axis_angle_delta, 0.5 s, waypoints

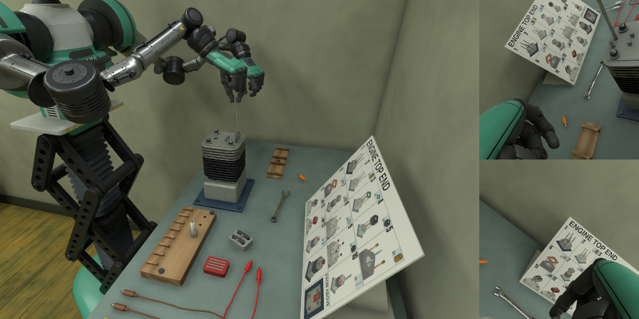R 517 58 349, 5 0 -100, 100 1 5, 0, tips 15 38 125, 16 56 126, 7 44 68, -10 42 60, -21 40 54. L 491 311 278, -1 2 -100, -77 64 2, 10, tips 18 -29 106, 18 -64 108, 7 -44 74, -10 -40 66, -22 -39 59. Base. Camera 747 -676 582, -25 83 -49, 96 28 -1

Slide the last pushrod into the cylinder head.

right position: 0.1 0.0 -0.1; gripper: 0.0; thumb: 0.1 0.5 -0.1; index: 0.1 -0.5 -0.2; middle: 0.0 0.0 0.0; ring: 0.0 0.0 0.0; little: 0.1 0.0 0.0
left gripper: 1.0; thumb: 0.0 0.1 0.0; index: 0.0 0.0 0.0; middle: 0.0 0.0 0.0; ring: 0.0 0.0 0.0; little: 0.0 0.0 0.0
base: 0.0 0.0 0.0
